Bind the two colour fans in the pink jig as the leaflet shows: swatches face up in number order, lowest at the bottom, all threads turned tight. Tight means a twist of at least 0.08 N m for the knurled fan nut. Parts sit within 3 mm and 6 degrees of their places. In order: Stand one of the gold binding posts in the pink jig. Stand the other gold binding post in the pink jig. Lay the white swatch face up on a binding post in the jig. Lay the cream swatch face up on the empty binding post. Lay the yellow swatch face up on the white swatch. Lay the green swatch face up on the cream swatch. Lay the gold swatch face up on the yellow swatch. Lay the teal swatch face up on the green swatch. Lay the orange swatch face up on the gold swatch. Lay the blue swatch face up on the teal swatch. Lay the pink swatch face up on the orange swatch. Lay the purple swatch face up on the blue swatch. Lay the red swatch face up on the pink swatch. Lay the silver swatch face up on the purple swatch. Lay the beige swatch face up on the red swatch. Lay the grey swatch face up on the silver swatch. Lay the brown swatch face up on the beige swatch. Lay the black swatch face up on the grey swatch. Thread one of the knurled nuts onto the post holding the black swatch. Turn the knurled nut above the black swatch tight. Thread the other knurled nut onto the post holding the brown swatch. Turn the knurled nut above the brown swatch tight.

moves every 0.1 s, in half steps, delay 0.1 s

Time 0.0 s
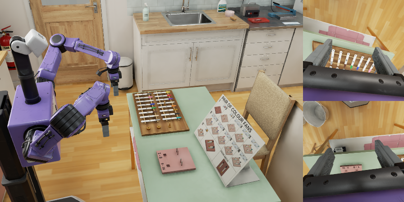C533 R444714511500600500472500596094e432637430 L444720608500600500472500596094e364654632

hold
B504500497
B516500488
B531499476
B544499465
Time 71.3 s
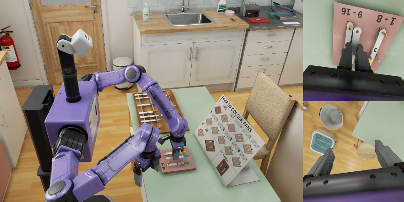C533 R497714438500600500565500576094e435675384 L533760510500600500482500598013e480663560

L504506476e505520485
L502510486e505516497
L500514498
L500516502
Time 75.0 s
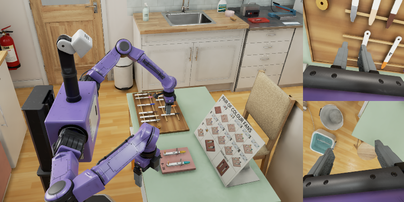C533 R497714438500600500565500576094e435675384 L526758613500600500482500598028e456658625

L491512620
L490522606
L494532572e494536523
L497536540
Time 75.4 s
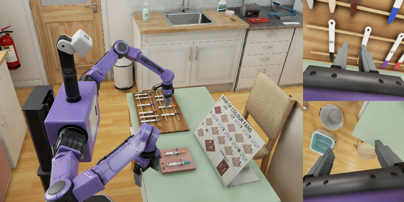C533 R497714438500600500565500576094e435675384 L524761635500600500482500598028e452664631

L500526514
hold
hold
hold
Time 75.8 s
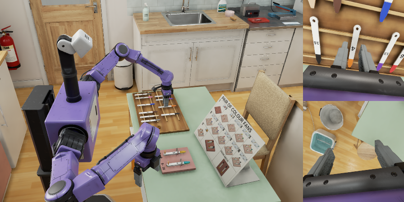C533 R497714438500600500565500576094e435675384 L524765638500600500482500598028e453666632

hold
L500516502
L498530502
L498530502
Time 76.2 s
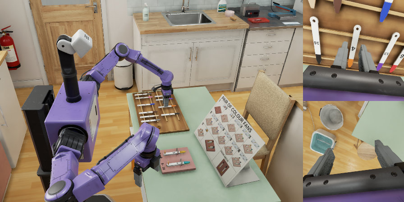C533 R497714438500600500565500576094e435675384 L524765638500600500482500598028e453666632

L500518500
L500506500
hold
hold
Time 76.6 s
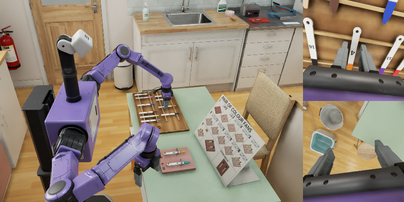C533 R497714438500600500565500576094e435675384 L524770638500600500482500598028e454668632

L500500500500500500472
hold
hold
hold
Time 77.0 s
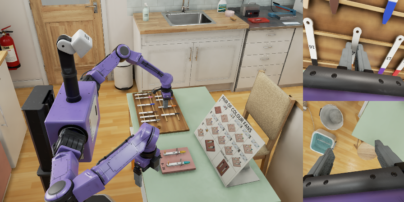C533 R497714438500600500565500576094e435675384 L524770638500600500482500598013e454668632

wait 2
L499474496
L500448486
L502432454
L502438419e493454481
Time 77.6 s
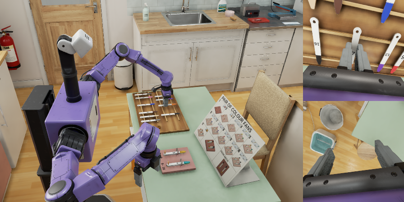C533 R497714438500600500565500576094e435675384 L524762635500600500482500598013e452663631

L505460391e507458471
L505482379
L506496373
L504500371
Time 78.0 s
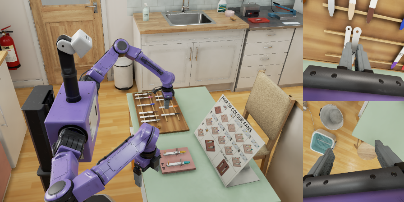C533 R497714438500600500565500576094e435675384 L525757614500600501482499598013e456656624

L504500371e536476447
L504500371e536482445
L504500371e537484441
L504500371e538486434
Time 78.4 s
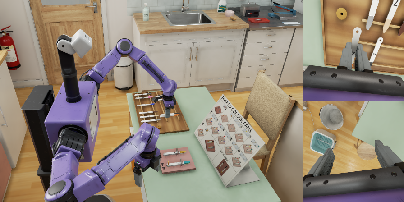C533 R497714438500600500565500576094e435675384 L525757593500600501482499598013e461652616

L504500371e539488430
L504500371e537492427
L504500371e535496425
L506500371e532500422
